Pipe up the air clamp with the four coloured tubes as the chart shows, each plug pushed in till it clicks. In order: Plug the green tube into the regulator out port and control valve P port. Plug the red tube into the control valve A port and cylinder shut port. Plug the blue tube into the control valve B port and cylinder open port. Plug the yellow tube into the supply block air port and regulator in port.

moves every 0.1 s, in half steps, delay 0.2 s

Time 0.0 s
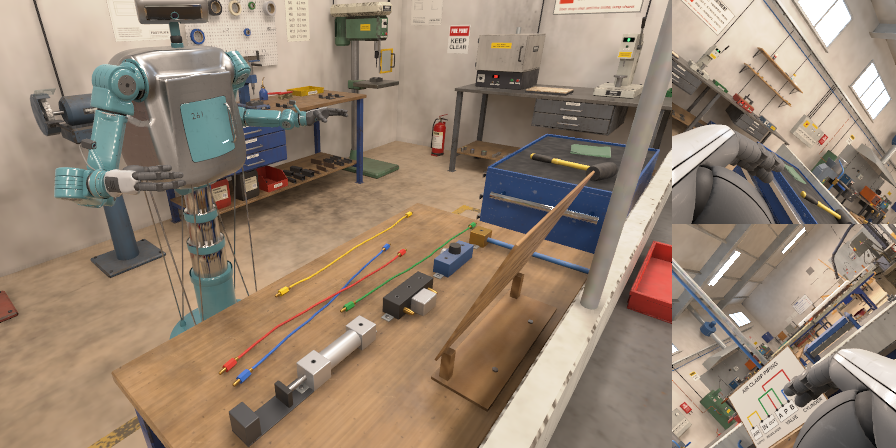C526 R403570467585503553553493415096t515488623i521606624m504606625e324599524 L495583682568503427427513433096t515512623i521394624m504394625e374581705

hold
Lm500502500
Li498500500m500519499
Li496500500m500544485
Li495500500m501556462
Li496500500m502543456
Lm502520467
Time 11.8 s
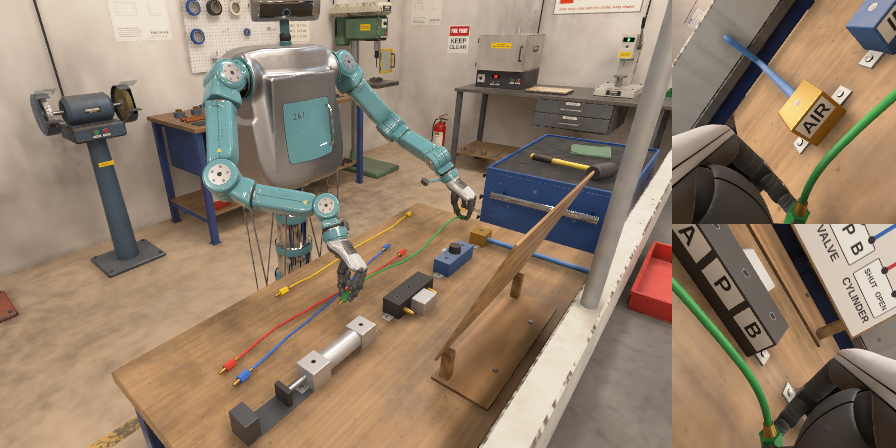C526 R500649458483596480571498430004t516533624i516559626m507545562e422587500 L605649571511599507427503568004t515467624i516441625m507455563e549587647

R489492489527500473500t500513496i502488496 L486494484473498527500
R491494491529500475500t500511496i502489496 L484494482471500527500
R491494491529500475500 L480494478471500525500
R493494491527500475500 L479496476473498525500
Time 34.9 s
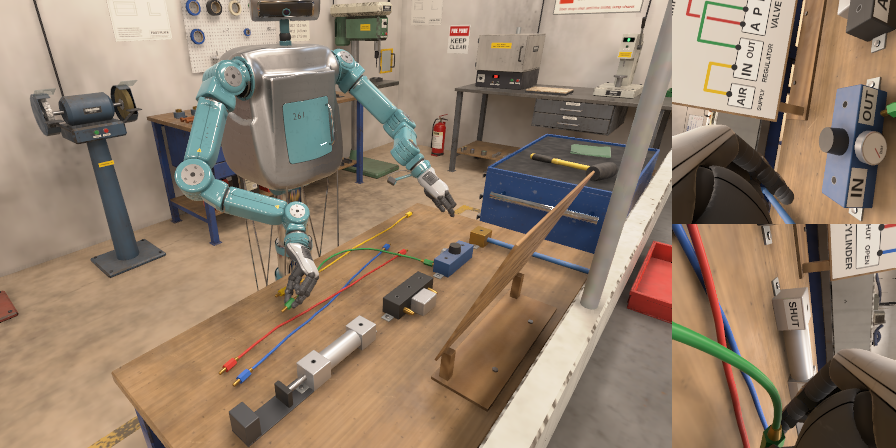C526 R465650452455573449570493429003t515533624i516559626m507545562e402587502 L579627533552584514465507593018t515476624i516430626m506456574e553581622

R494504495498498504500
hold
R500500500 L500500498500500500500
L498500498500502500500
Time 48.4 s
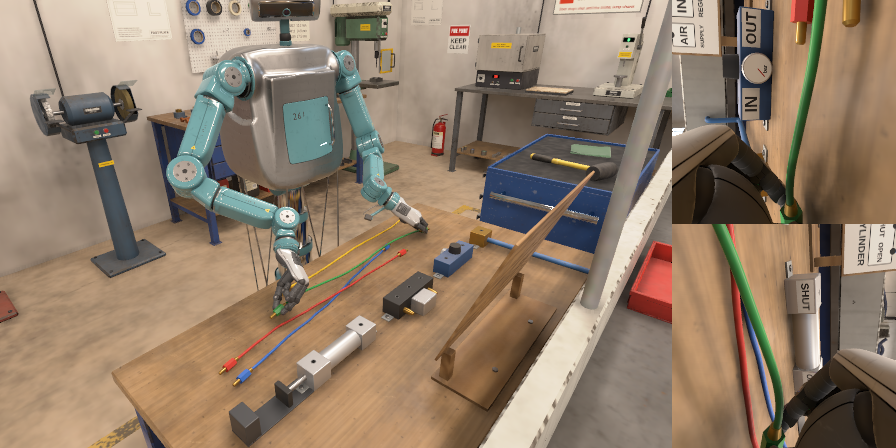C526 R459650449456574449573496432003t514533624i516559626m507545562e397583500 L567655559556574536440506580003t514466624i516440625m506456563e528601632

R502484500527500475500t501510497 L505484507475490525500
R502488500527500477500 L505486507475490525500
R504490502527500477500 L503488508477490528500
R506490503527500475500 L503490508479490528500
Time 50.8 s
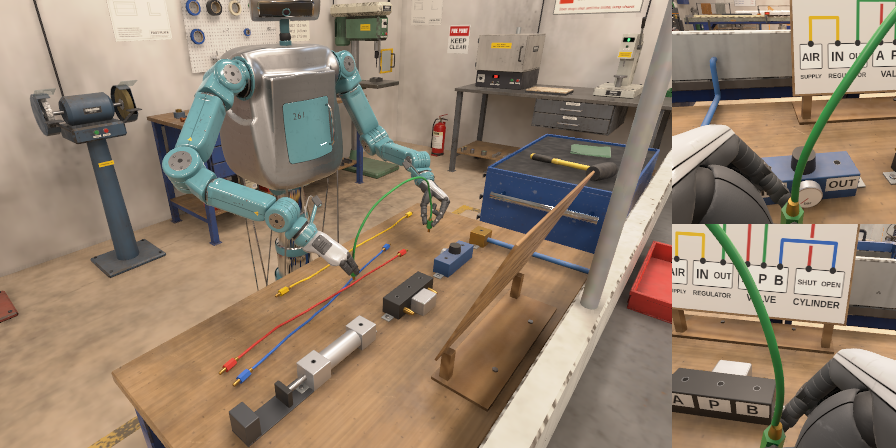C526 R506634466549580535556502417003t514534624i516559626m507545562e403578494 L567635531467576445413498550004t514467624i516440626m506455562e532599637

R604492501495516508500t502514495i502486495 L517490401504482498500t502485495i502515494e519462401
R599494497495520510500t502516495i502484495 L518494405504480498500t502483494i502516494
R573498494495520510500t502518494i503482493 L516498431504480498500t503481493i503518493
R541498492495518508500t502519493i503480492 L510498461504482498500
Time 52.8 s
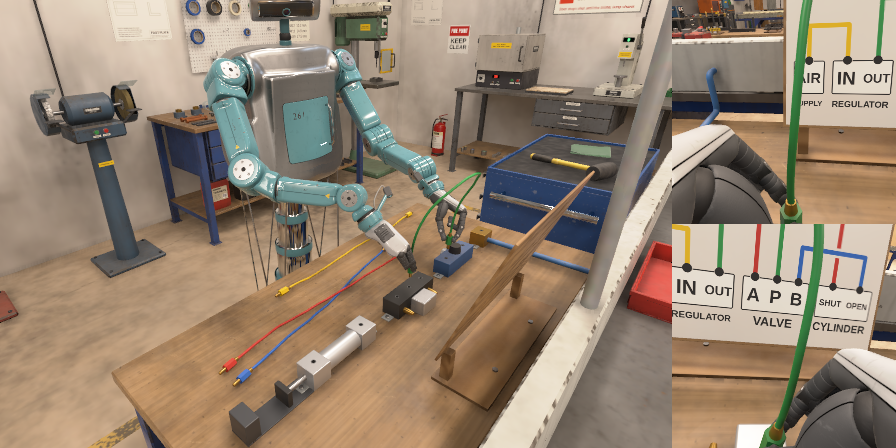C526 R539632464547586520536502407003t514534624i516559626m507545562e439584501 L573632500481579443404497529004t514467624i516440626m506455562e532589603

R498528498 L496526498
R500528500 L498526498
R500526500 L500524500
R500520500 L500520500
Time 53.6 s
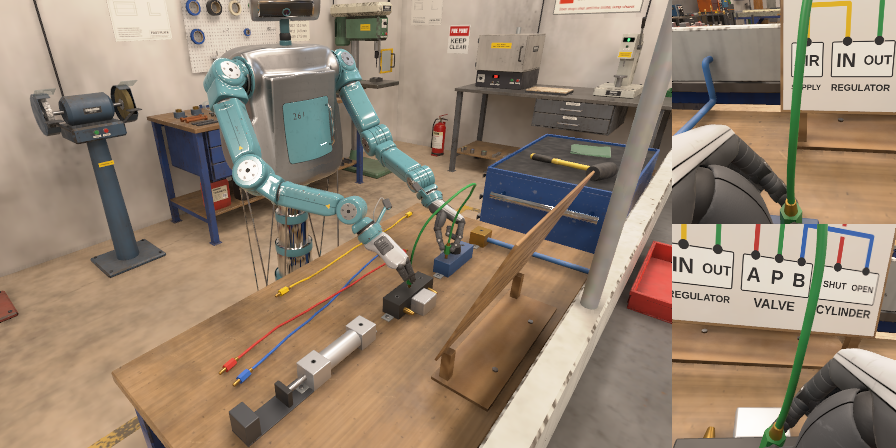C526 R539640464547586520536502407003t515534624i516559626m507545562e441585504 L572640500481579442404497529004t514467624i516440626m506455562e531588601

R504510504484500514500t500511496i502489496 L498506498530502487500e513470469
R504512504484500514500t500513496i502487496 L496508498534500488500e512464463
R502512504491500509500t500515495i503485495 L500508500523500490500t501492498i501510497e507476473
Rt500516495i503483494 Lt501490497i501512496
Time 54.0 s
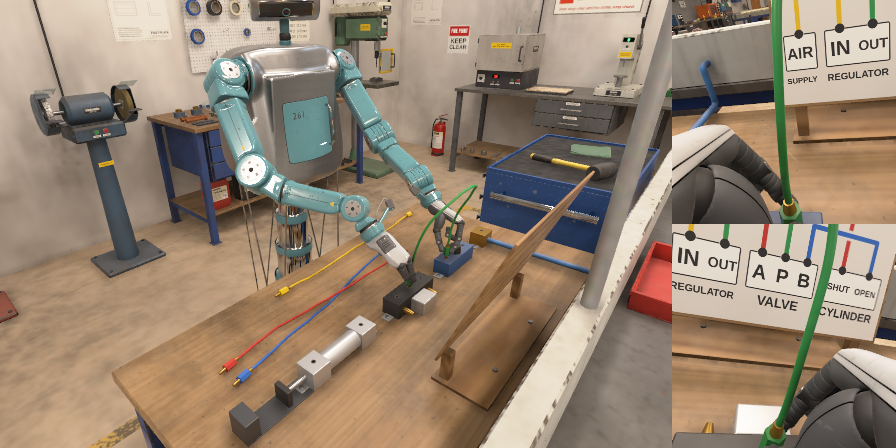C526 R540641464541590514536498407003t515534624i516559626m507545562e443585505 L572641500486587453404500529004t515466624i516440626m506455562e533584598

Rt500517494i503481493 Lt501489497i502512496
Lt501492498i501509497
L500502500t501490497i502511496
Lt501488496i501513495
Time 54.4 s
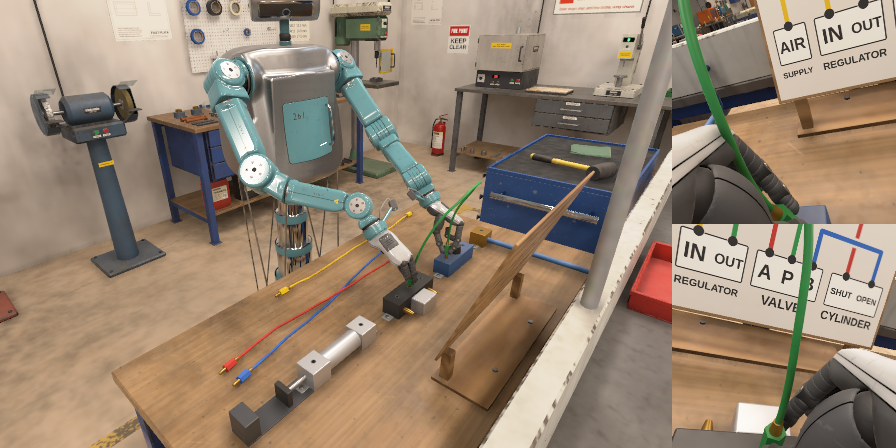C526 R540641465538592511536496407002t515535624i516559626m507545562e445585505 L572642500490592462404501529000t515464623i516443625m506455562e534581594

Lt501486495i502515494
Lt502485495i503516494
hold
R496510500 L500502498504500500500
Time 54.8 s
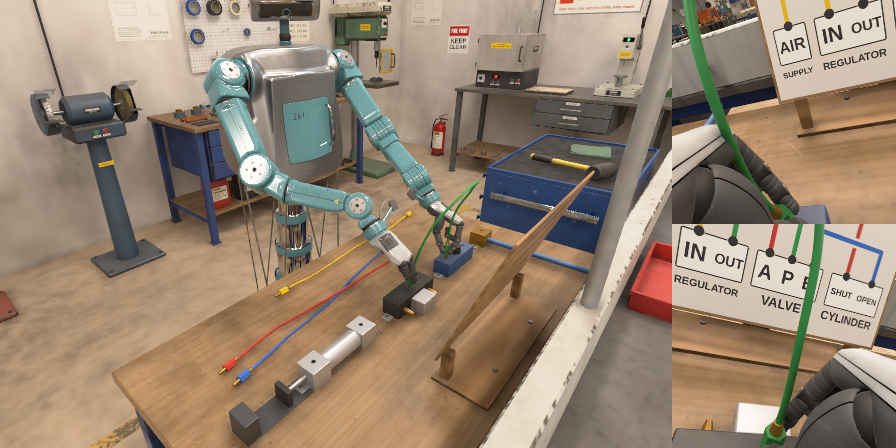C526 R540641465538592511536496407002t515535624i516559626m507545562e445585505 L572642500489592462404501529000t515463623i516443625m506455562e534581594

L498502496508500499500
L497502492512500497500
R494510499 L497502490517500496500t501487495i500514494e494464461
L499502490516500498500t502485495i501516494e492458459
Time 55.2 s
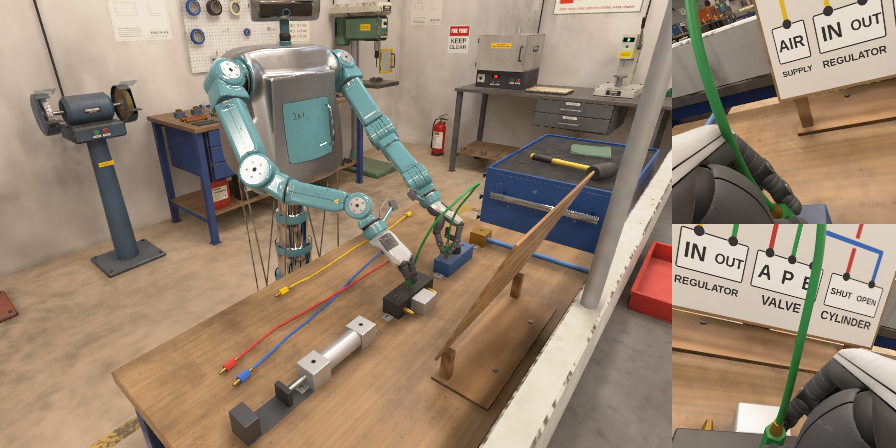C526 R540641465538592511536496407002t515535624i516559626m507545562e445585505 L572642500490593465404501529000t516463623i518444625m506455562e534580593

L501502494512500497500t501487496i501514495e492466467
Lt502489496i502512495
L502504500t501488496i501511495
Lt501487495i502511495
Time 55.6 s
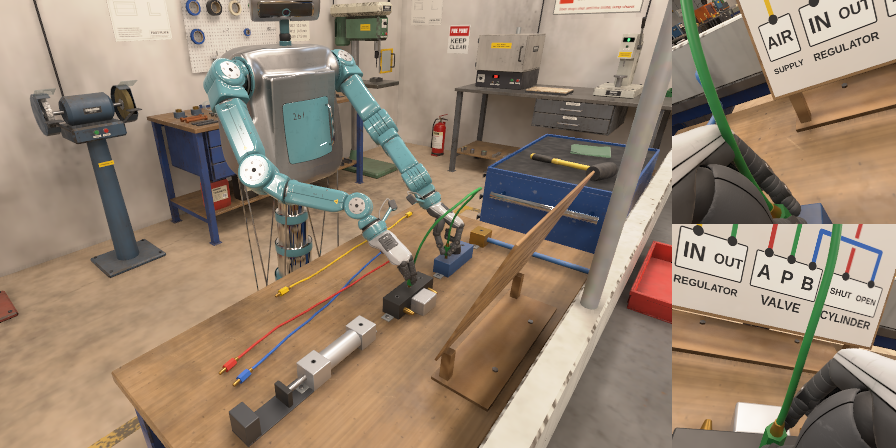C526 R540641464538592511536496407002t515535624i516559626m507545562e444585505 L571642498492596474404500530000t516460623i518448624m506455562e532573585

Rt499517494
hold
Li500511495
hold
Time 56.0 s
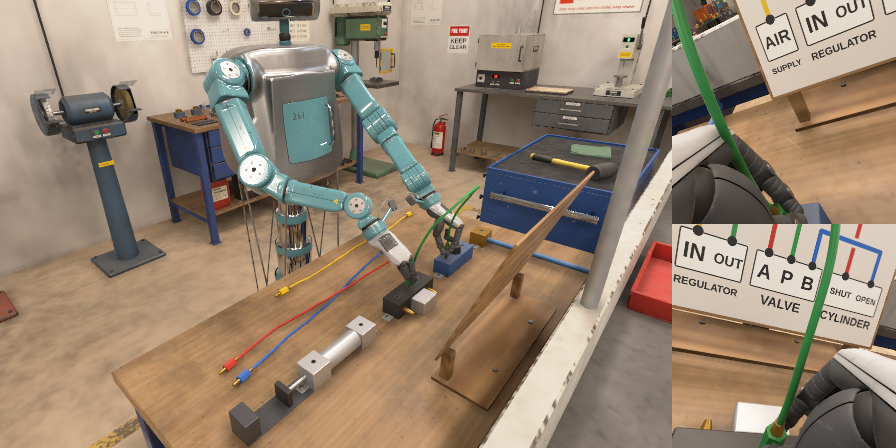C526 R540641464538592511536495407002t515535624i516559626m507545562e444585505 L571642498492596475404500530000t517460623i519450623m506455562e532572584

hold
hold
L502500500
hold
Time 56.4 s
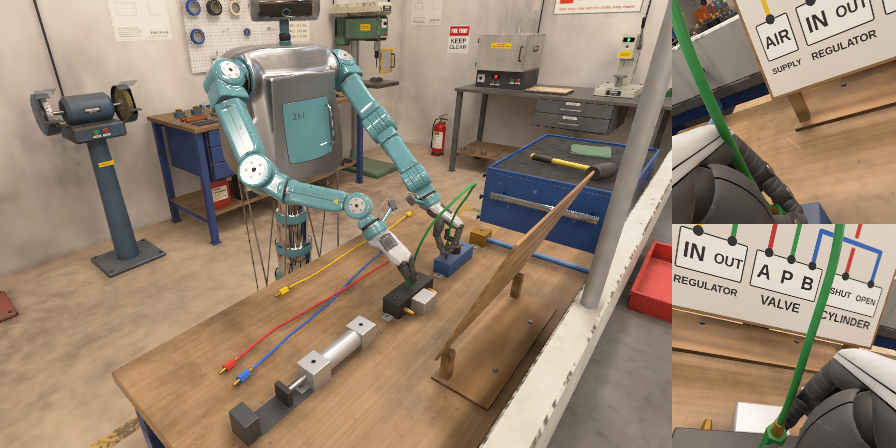C526 R540641464538592511536496407002t515535624i516560626m507545562e444585505 L571642498492596475404500530000t517460623i518450623m506455562e532572584

hold
Lt501486495
L502502500t500488495i501511495m500500501
Lt500495498i500502498m500502503
Lt499506501i498491501m500503507
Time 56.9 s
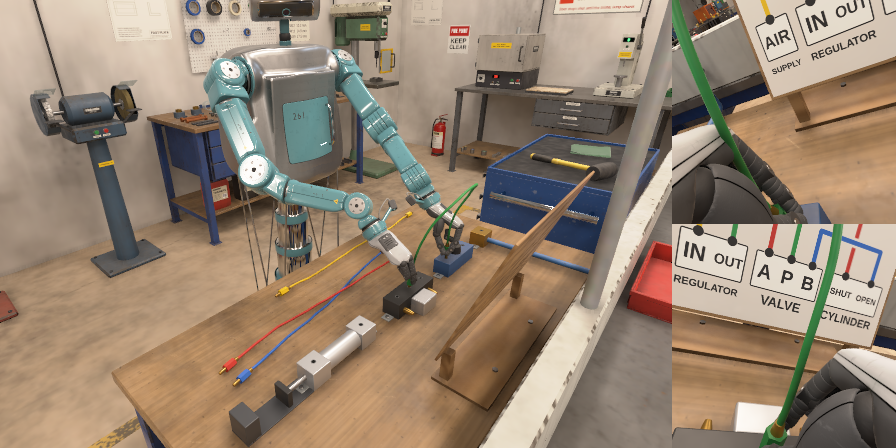C526 R540641464538592511536496407002t515535624i516560626m507545562e444585505 L571642498492596475404500530000t516460623i518450624m506455562e532572584

Lt499511502i498486502m500501508
Li498487502m500500508
Lt500508501i499489502m500499506
Rt498516494 Li499493501m500500505
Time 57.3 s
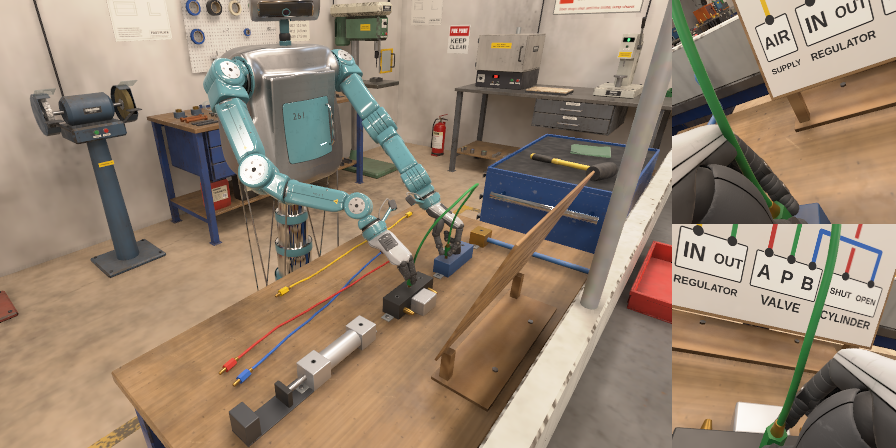C526 R540641465538592511536496407002t515535624i516560626m507545562e444585505 L571642498492596475404500529002t515466624i516440625m506457568e531572584

Li499499500m500500503
L500498498498504500500i500502500
Ri504480492 L504498502496512502500
R496508500500500502500 L506498505496520504500e534512534
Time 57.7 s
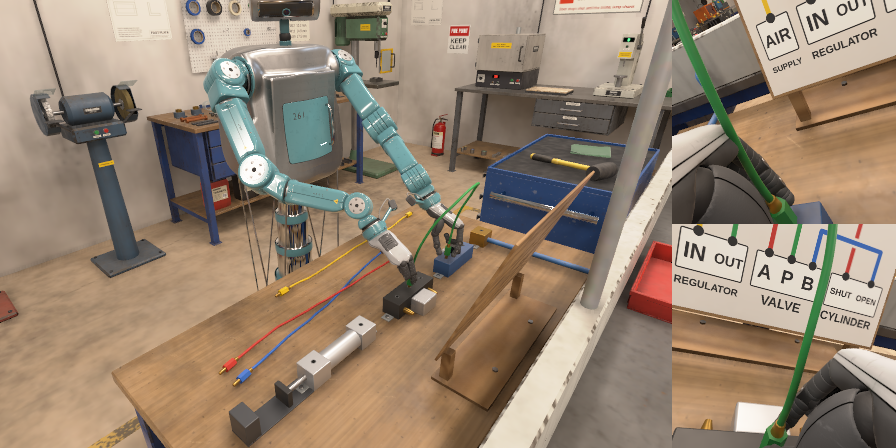C526 R540642465538592511536496407002t513535624i516559626m507545562e444585505 L571642498492596475405500530011t515471624i515433626m506457574e531572584

L506498505493526505500
Rt502517494i501482493 L506496505491530505500e540502537
L505496507489532505500
L505494507489532505500
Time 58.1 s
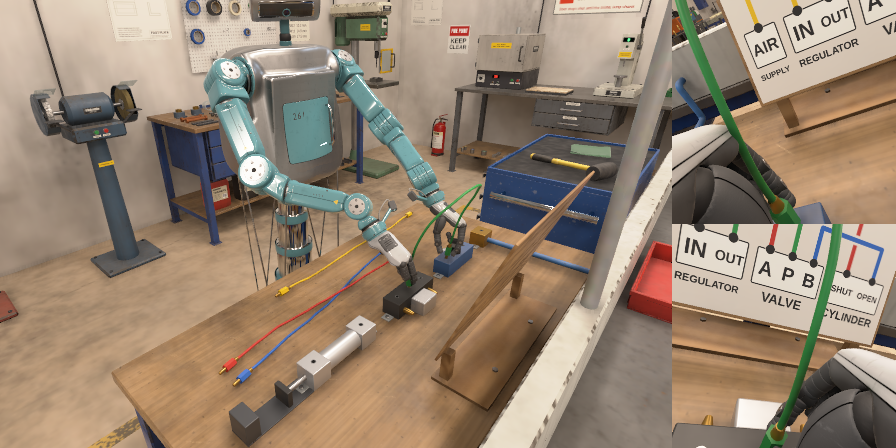C526 R540642465538592511536496407002t511535623i519558626m507545562e444586506 L572642499486595473410499544010t515471624i515435626m506457574e537574590

L504494504491530507500
Rt505517494 L504494502493524505500
L504496500496514502500
hold
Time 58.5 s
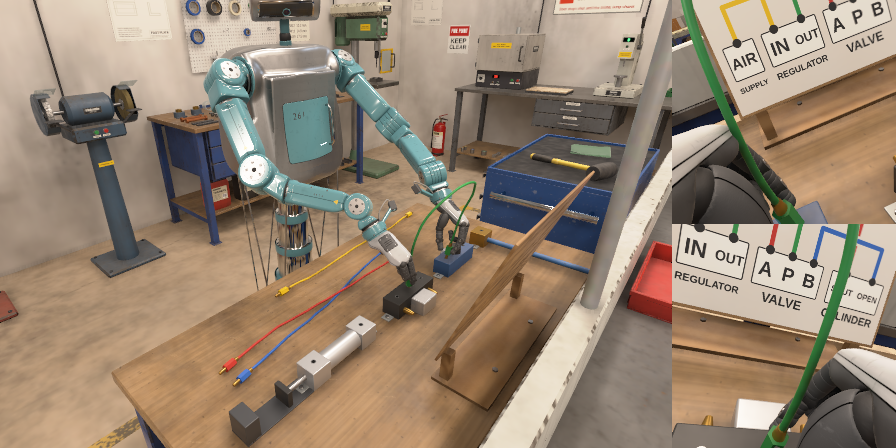C526 R540642465538592511536496407002t511534623i516559626m507545562e444585506 L573640500476592471422500563010t515471625i515435626m506457574e544575596

hold
hold
hold
hold
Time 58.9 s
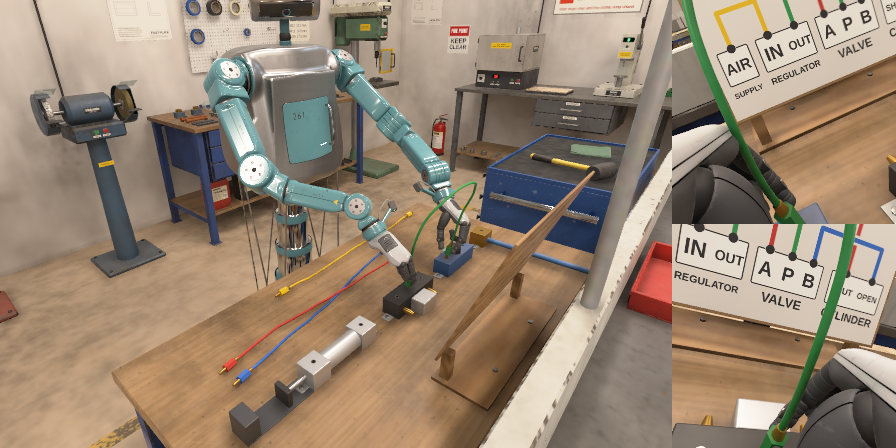C526 R540642465538592511536496407002t512534624i516559626m507545562e444585506 L573640500474592470425500566010t515471625i515435626m506457574e544574596

hold
L504500500502498498500
Rt505518494 L508500501504498498500t500497500i500505500
L508500501504498498500t500495500i501507500
Lt500495500i501507500
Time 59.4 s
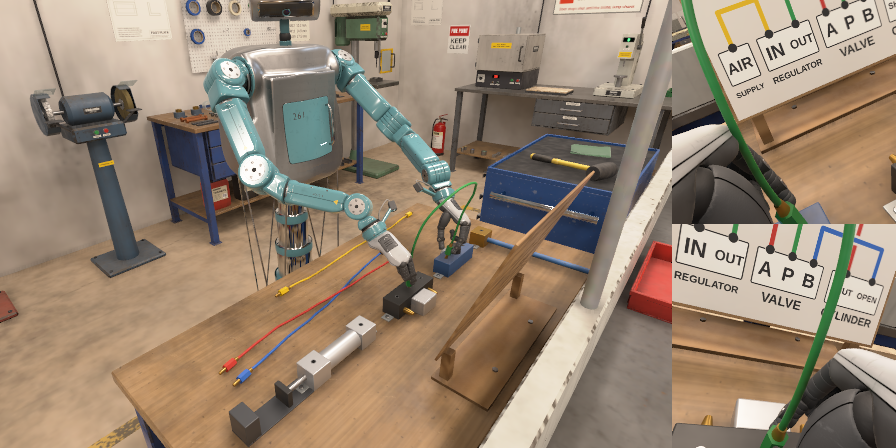C526 R540642465538592511536496407002t512534624i516559626m507545562e444585506 L574640500475592471424500565010t515471625i515435626m506457574e544574596

Lt500495500i501508500
Lt500497499i500506498
Lt501490496i502512495m500500498
Lt501483494i503518492m500500497
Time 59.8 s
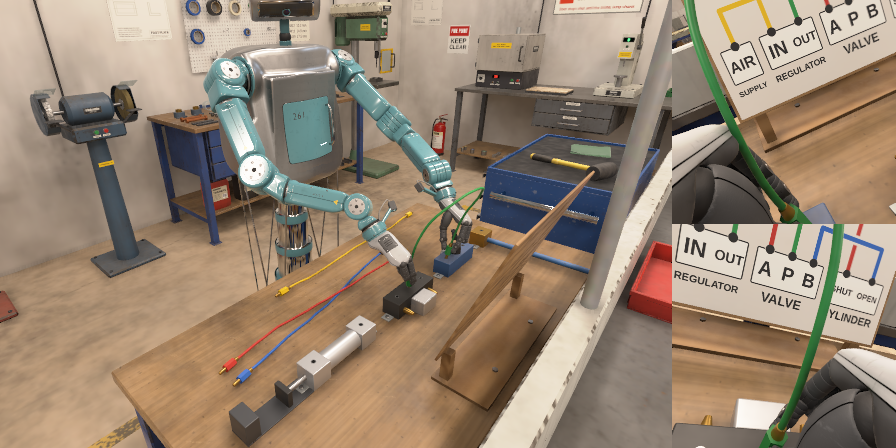C526 R540642465538592511536496407003t513534624i516559626m507545562e444585506 L574640500476593472424500565004t515468625i516440627m506457574e544573595

Lt502480493i504518492
Li503518493m500500497
L496502498m500500497
Rt505518494 L494502497m500500497
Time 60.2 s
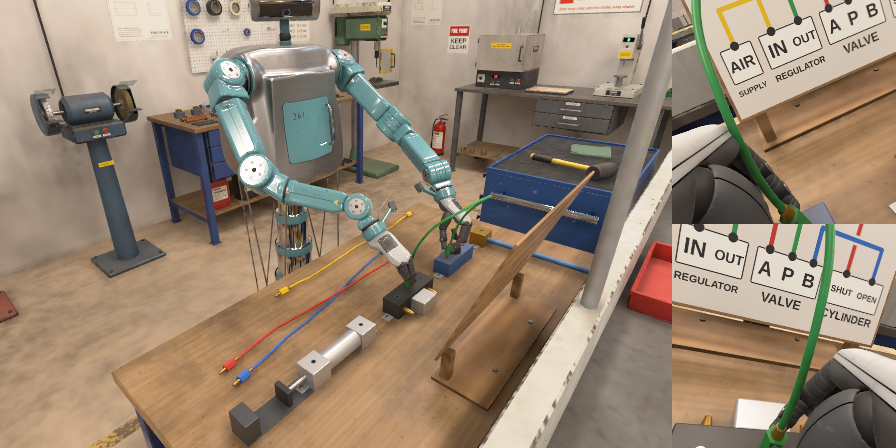C526 R540642465538592511536496407003t513534624i516559626m507545562e444585506 L574640500476593472424500565003t515467624i518443626m506457572e544573595

L494502497t503482494m500500497
L494502497498500502500
Lm500500497
hold
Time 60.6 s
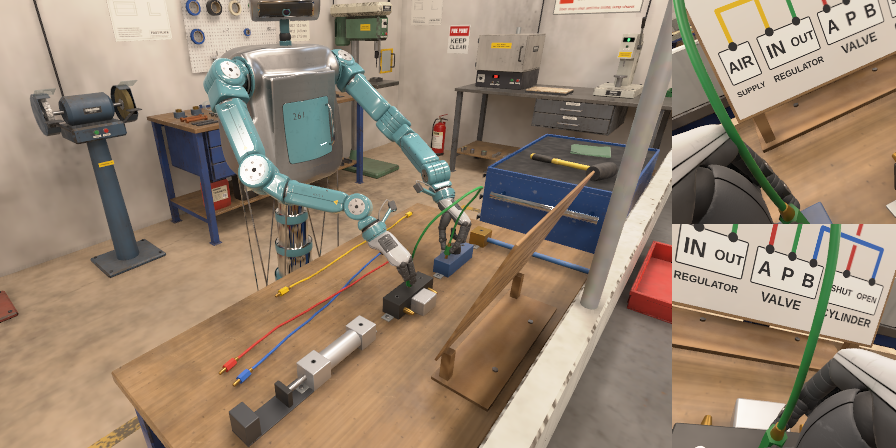C526 R540642465538592511536496407003t514534624i516559626m507545562e444585506 L574640500476593472424500565002t514467624i517442626m506457568e544573595

Lt504482494m500500497
hold
hold
Lm500499498
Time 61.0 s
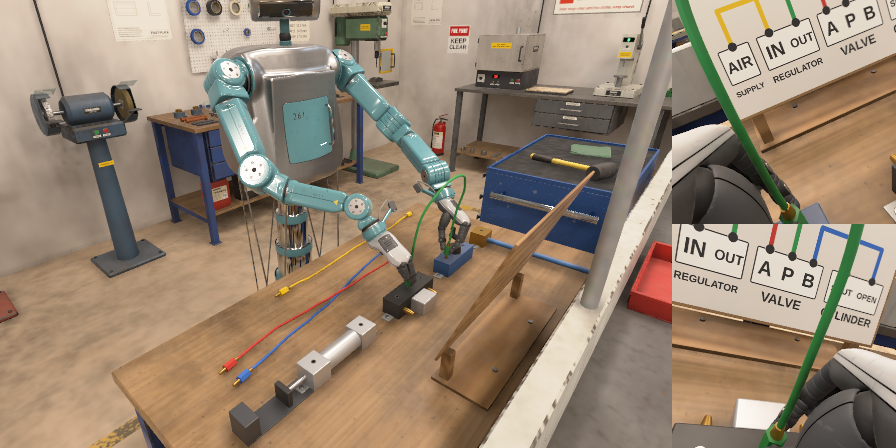C526 R540642465538592511536496407003t514534624i516559626m507545562e444585506 L573640500475593471424500565002t514467624i517442626m506456565e544574595

hold
Lt505481493
L496502498t505479493i503520492
L494502497
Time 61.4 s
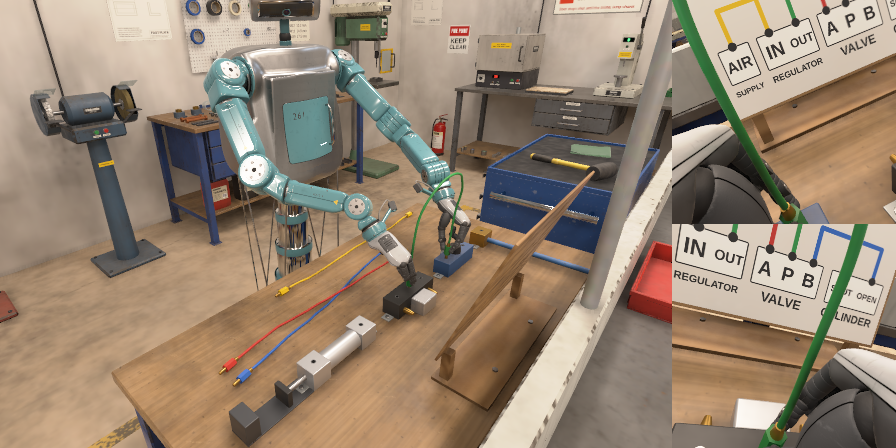C526 R540642465538592511536496407003t514534624i516559626m507545562e444585506 L573640500475593471424500565003t514467624i517442626m506456563e544574595

L494504497i502521491
L498504498
L500506498
L500508500t506481493i498522490
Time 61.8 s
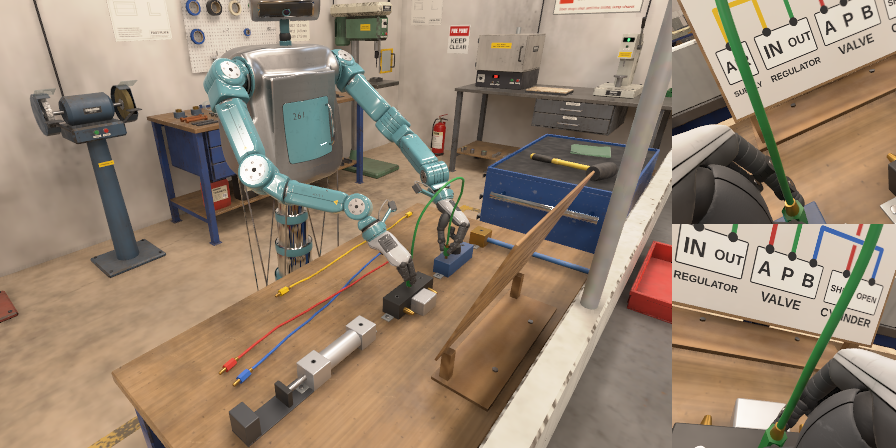C526 R539642465538592511536496407003t514534624i516559626m507545562e444585506 L572641500475593471424500565002t515465624i522442626m506455563e544574595

L500508500
hold
Lt507480493i504520492
hold
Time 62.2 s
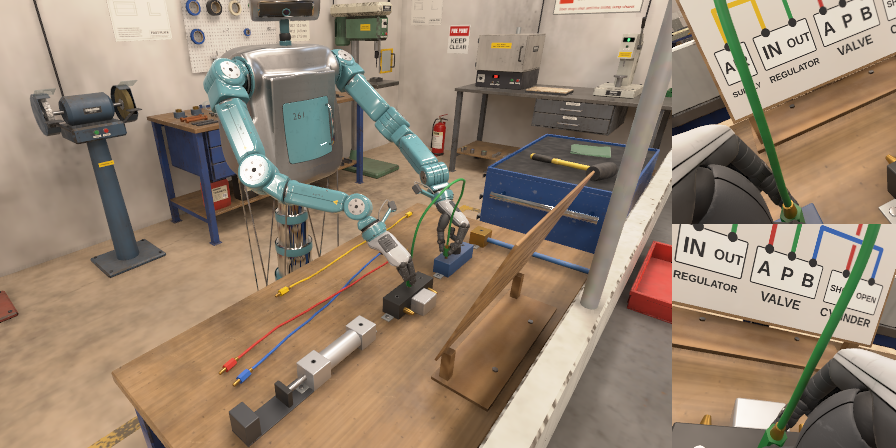C526 R539642465538592511536496407003t515534624i516559626m507545562e444585506 L572641499475592471424500565003t516466624i516442626m507455563e543574594

hold
hold
L500506502t503480493i500521491
hold
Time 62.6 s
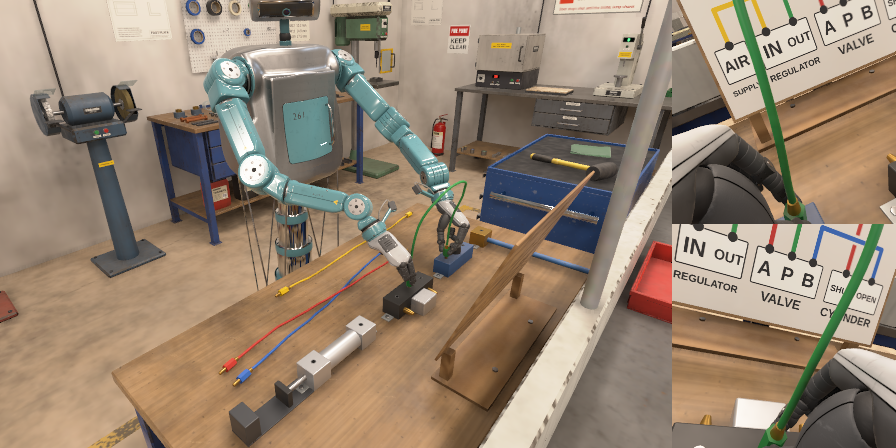C526 R539642465538592511536496407003t515534624i516559626m507545562e444585506 L573641499475592471424500565003t518466624i520442626m507456563e543574594

hold
hold
hold
hold
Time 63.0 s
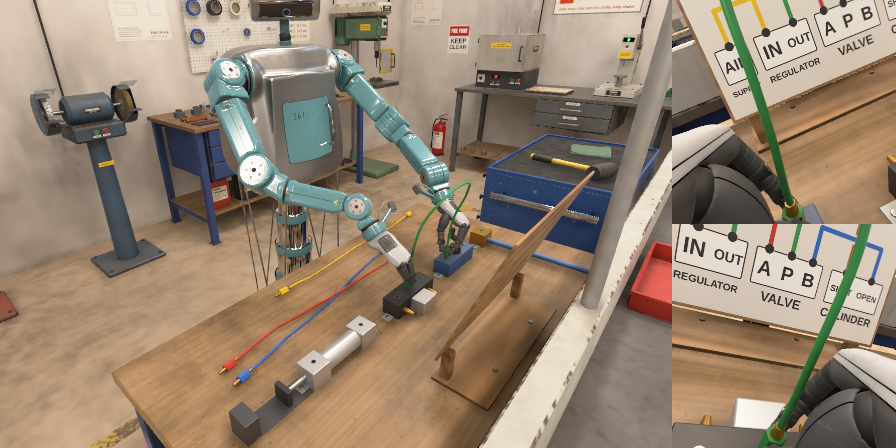C526 R539642464538592511536496407003t515534624i516559626m507545562e444585506 L573641499475592471424500565003t517467624i516442626m507456563e543574594

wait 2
L501508506t504477491i504522490
L501510510t504475490i504524489
L501514510
L501516508
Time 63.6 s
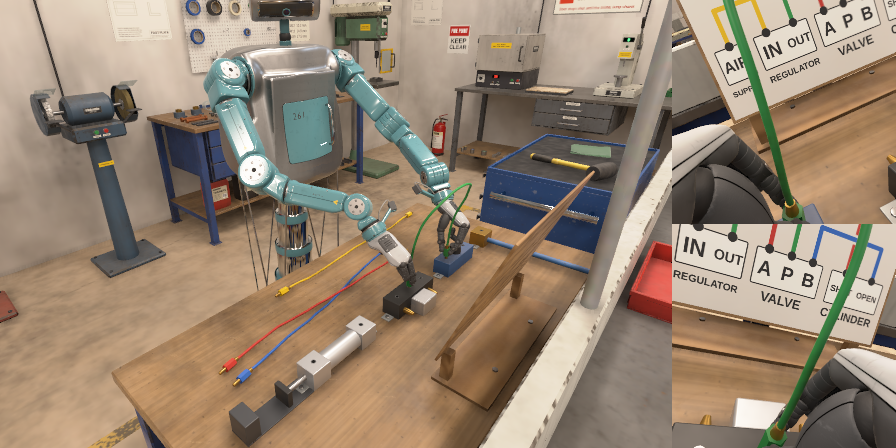C526 R539642464538592511536496407003t515534624i516559626m507545562e444585506 L573641499475592471424500565003t517467624i516442626m507456563e543574594

L499518506
L499520506t502475490i503525489
L499520508
hold
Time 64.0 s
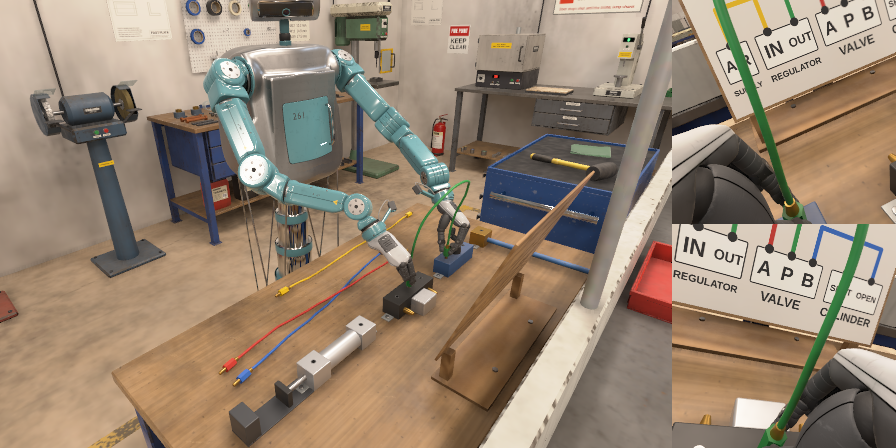C526 R539642465538592511536496407003t515534624i516559626m507545562e444585506 L573642500475592470424501565002t518466624i517442626m507456563e543574594

hold
hold
hold
hold
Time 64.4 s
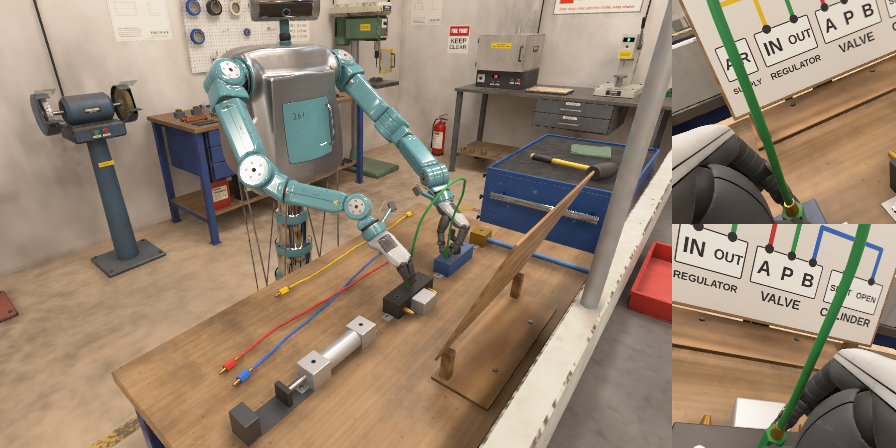C526 R539642464538592511536496407003t515534624i516559626m507545562e444585506 L573642500475592470424501565002t518466624i517442626m507456563e543574594

R498510502t504528488i505473487m500500501 L499518508t504465482i506535480
R498518502t506539479i508462478 L499524508t504461479i507538476
R496526504t506540478i508462477 L497530510504500500500t505460478i508540475
R496532504i509461476 L497534512
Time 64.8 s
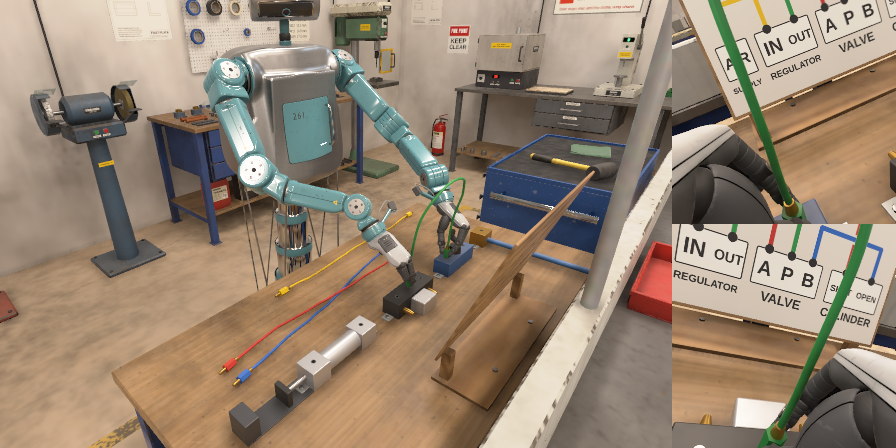C526 R539643465538592510536495407002t515534624i516558625m507545563e444585506 L573643500475592470424501565002t518466624i517442626m507456563e542574594

R493538505 L497540512t503461478
R493542505t505538479i509460475 L496544514
R493546505 L496548514
R493542505 L496548514
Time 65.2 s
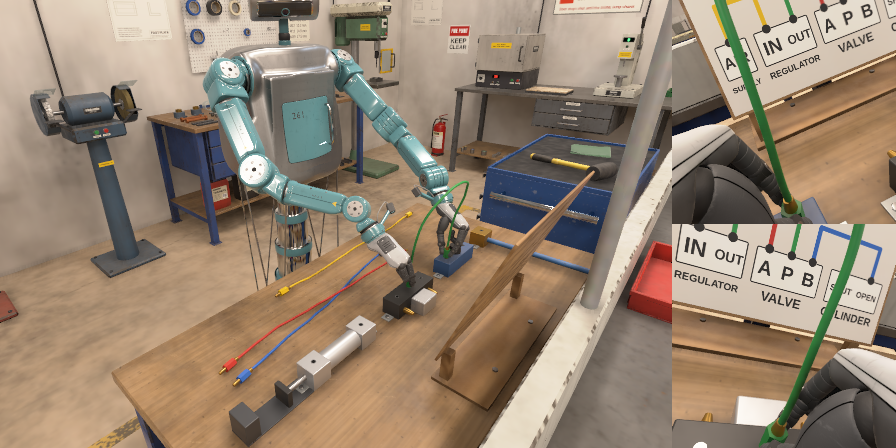C526 R539644465539591510536494407001t516536623i516559626m507545563e444586506 L573643500476592469424502565001t519465624i516442625m507456563e541574593

R491542505
L497538512
hold
hold
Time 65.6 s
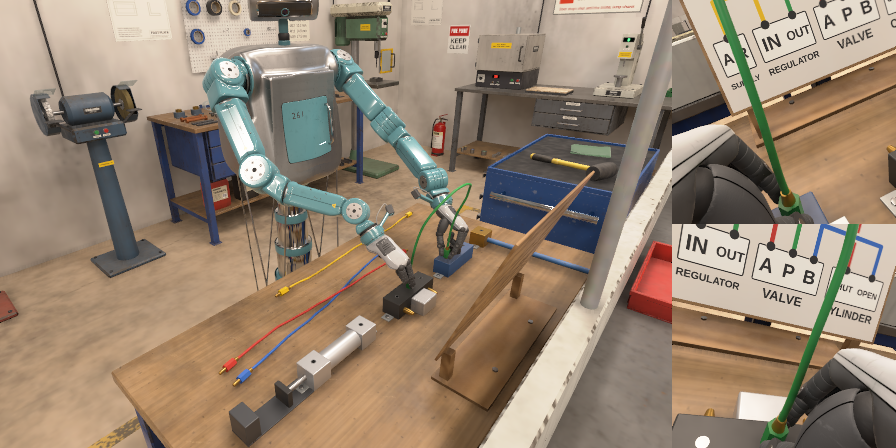C526 R539645465540591509537493407000t517538622i516561626m507545563e445586507 L573645500476592469424502565000t521464623i516441626m507455563e540573591

L499518506t499466483i508538478m500499500
L500502500t499475490i506529487
R494540503 L500500498t500491497i502511497m500500499
Lt501500500i500499500m500501500
Lt501501499
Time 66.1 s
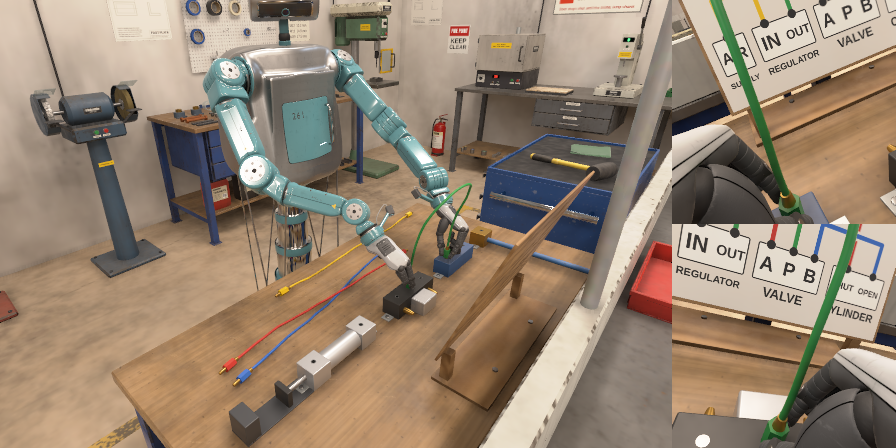C526 R539645465540591510537494407000t517537623i516560626m507545563e444587507 L573645500476592470424501565001t520464623i516441626m507455563e541574592

Lt501502499i500500499
Lt500502499i500500499
Lt500504500i500498499
Lt500503500
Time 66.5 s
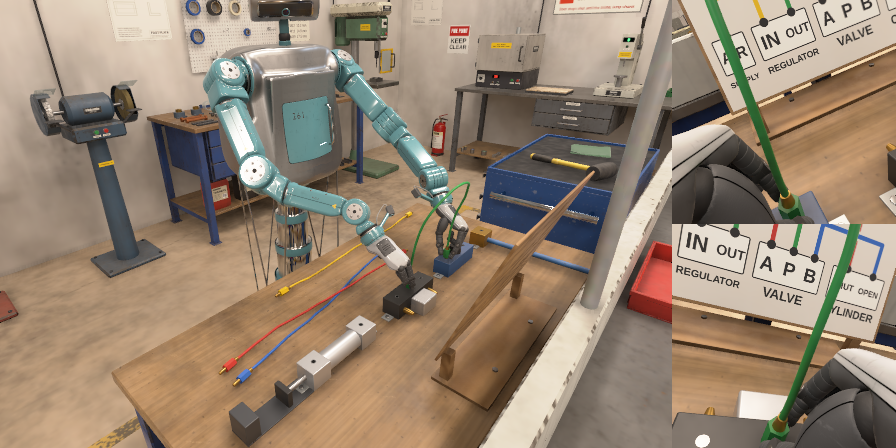C526 R539645465540591509537494407000t517537623i516560626m507545563e444586507 L572644500475593471424500565004t521466623i515437626m507456563e541574592

Lt500501500
L502500496500494500500
L502494496500484500500t499500501m500500502
L502490498502474500500t497501501m500500504
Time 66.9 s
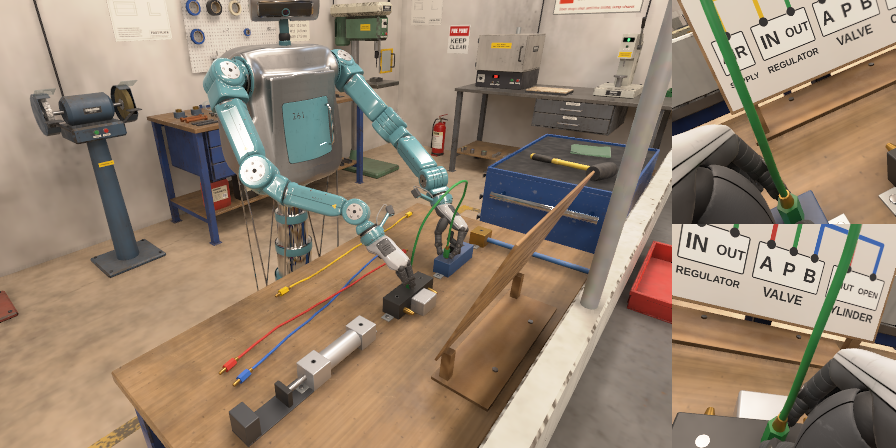C526 R539645465540591509537494407000t517537623i516560626m507545563e444586507 L572644500475593471424500565008t521469623i515436625m507456563e541574592

L502486498502466500500t496502501m500502506
L502482496500462500500t496501501m500501507e498506504
L503482494500462500500t497501501m500500505e494502497
L503486494500468500500m500500503e493500493
